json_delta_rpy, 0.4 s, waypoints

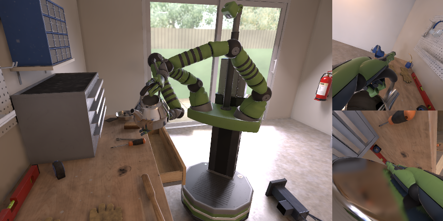R 670 -217 245, 72 -2 70, 69 -14 -71, 31, tips 62 122 85, 27 162 112, 4 174 119. L 711 -240 326, 68 -42 -60, -52 -86 2, 0, tips 76 -111 91, 22 -38 69, 5 -39 63. Camera 1408 325 584, -80 -49 -35, -53 85 1

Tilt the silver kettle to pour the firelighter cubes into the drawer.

{"right": {"position": {"x": 1.6, "y": -1.3, "z": -4.4}, "rotation": {"roll": -14.8, "pitch": 13.3, "yaw": 5.3}, "thumb": {"thumb_x": 1.0, "thumb_y": 0.0, "thumb_z": -1.0}, "index": {"index_x": 0.2, "index_y": -0.5, "index_z": 0.1}, "middle": {"middle_x": 0.0, "middle_y": -0.6, "middle_z": -0.2}}, "left": {"position": {"x": 6.6, "y": 20.5, "z": -24.6}, "rotation": {"roll": -15.5, "pitch": 10.6, "yaw": 6.3}, "thumb": {"thumb_x": -3.3, "thumb_y": -1.2, "thumb_z": 0.5}, "index": {"index_x": 0.3, "index_y": -1.1, "index_z": -4.1}, "middle": {"middle_x": 0.4, "middle_y": -2.7, "middle_z": -4.0}}}
